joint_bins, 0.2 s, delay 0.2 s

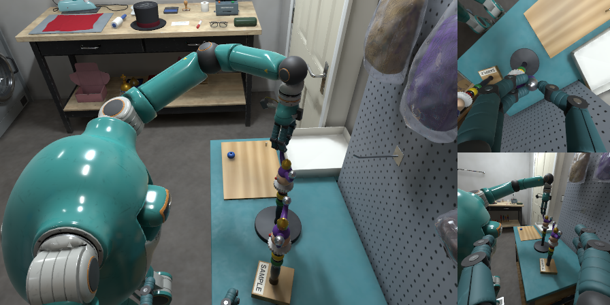R joints 15 45 61 127 -43 89 -120, 266 -306 410, 32 95 -7, 94 -31 13, 126, tips 0 -75 146, 12 74 147, -12 74 147. L joints 116 60 -77 84 -72 99 103, 522 175 322, 0 -1 -100, 62 78 -1, 14, tips 0 15 146, 12 -17 147, -12 -15 147. Torso joints 456. Base. Camera 323 -564 934, 4 76 -65, 100 -6 -1

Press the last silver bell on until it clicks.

128 128 128 128 128 128 128 255 128 128 128 128 128 128 128 128 128 128 128 128 128 128 128 128 34 128 131 129 128 126 129 128 126 129 128 128 128 128
